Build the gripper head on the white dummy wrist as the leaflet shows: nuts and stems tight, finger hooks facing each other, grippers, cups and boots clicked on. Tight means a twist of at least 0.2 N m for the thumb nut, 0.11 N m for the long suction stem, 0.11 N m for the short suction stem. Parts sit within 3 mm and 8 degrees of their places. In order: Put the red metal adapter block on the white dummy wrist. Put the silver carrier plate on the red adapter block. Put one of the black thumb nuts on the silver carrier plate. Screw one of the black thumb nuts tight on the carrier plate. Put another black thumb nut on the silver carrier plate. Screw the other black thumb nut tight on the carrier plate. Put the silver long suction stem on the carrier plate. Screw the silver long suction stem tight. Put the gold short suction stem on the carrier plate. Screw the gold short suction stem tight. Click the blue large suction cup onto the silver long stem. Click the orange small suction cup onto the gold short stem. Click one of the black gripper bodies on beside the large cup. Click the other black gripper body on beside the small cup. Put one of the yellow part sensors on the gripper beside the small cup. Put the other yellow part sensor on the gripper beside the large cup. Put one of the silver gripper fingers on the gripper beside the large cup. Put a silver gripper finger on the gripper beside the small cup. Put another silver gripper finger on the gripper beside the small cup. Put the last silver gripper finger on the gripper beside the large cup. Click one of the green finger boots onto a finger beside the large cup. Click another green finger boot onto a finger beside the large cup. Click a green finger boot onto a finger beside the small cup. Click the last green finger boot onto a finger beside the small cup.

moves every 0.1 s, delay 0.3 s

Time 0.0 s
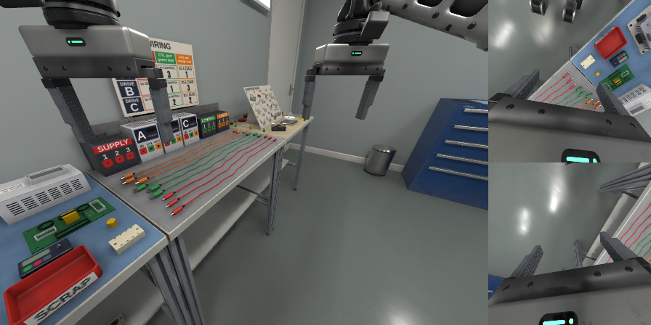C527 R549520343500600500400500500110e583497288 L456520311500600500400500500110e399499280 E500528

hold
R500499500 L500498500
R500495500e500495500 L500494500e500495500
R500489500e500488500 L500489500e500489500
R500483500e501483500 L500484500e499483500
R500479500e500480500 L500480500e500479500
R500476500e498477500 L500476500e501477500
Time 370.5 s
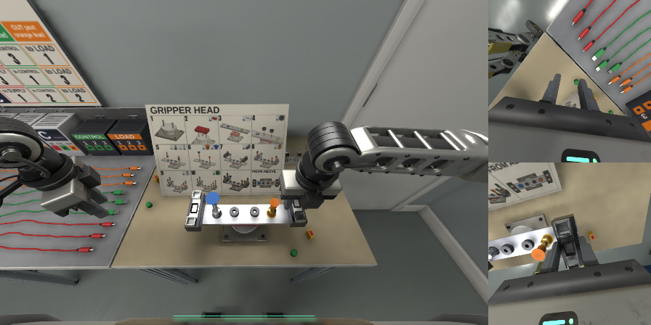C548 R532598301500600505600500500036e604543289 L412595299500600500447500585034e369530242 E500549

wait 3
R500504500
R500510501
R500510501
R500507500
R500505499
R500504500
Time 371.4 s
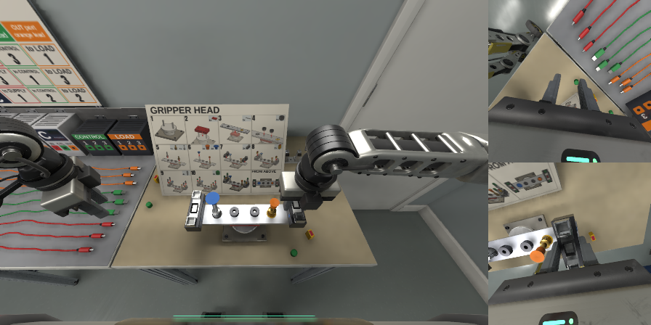C548 R532600301499600505600501500036e604544289 L412595299500600500447500585034e369530242 E500549

R500503500
hold
R500500500
hold
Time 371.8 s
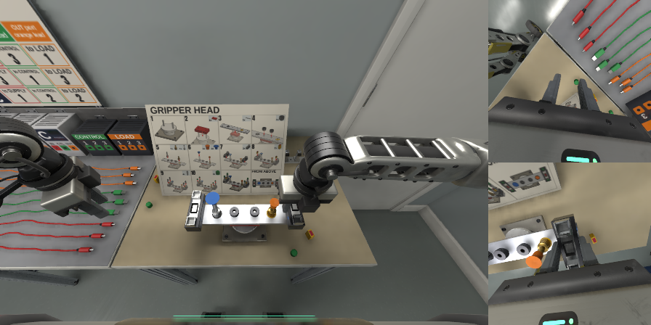C548 R532603301500600505600500500036e604546288 L412595299500600500447500585034e369530242 E500549

hold
R500501500
R500503500
R500504500
R500504500
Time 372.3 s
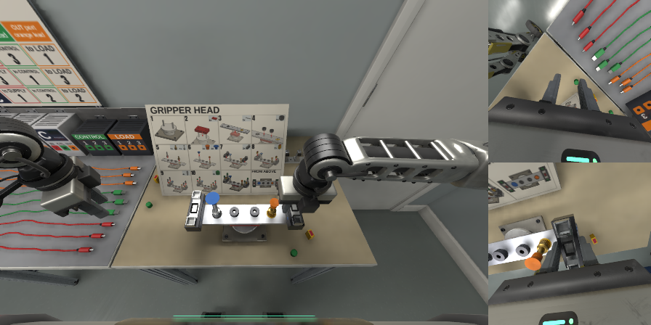C548 R532604301499600505600501500036e604546288 L412595299500600500447500585034e369530242 E500549

R500505500e499499501
R500507500
hold
hold
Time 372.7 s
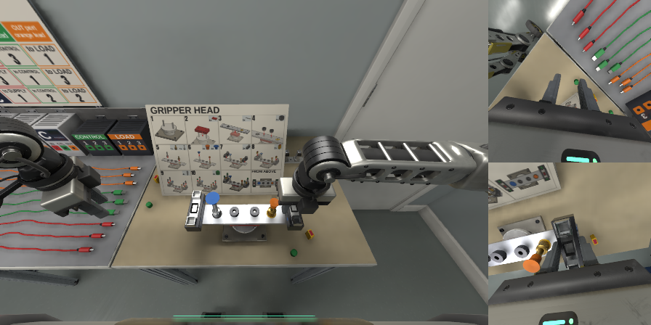C548 R532605301500600505600501500036e604547288 L412595299500600501447500585034e369530242 E500549

R500504500
R500501500
R500499500
R500496500
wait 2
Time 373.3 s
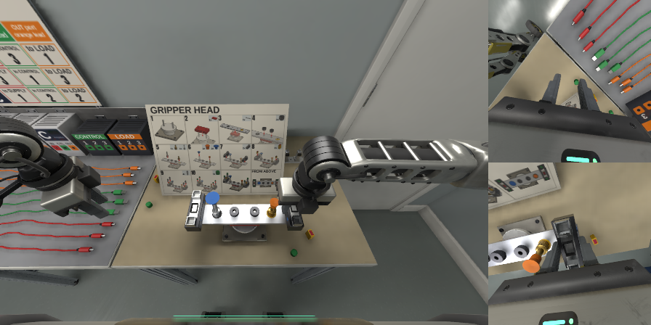C548 R532605301500600505600501500036e604546288 L412595299500600500447500585034e369530242 E500549

R500498500500500500514
R500499500500500500507
hold
hold
hold
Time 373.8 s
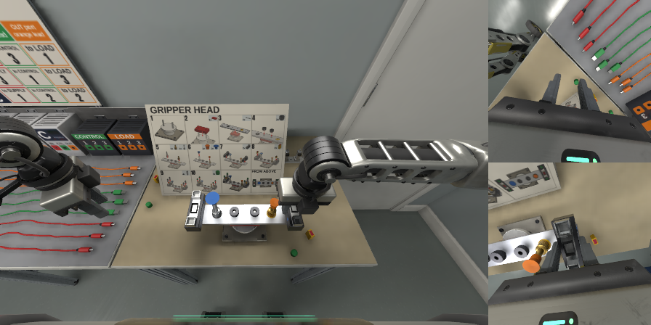C548 R532605301499600505600501500044e604546288 L412595299500600500447500585034e369530242 E500549

R500501500
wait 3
R500490500
R500479499
R502473499499501500500
